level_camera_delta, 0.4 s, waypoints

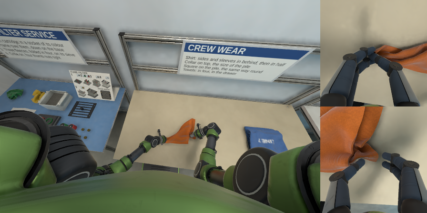R 323 983 247, 1 100 5, 100 -1 9, 39, tips 0 -29 145, 12 27 147, -12 27 146. L 12 996 219, 2 98 21, 99 -6 15, 0, tips 0 -4 142, 12 -4 147, -12 4 142. Base. Head 6 60. Camera 1828, 0 87 50, 100 0 0

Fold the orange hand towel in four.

R457470481496505501501t500500500i500500500m500500500 L500500500t500474480i500528483m500516490 B500500500 E499500
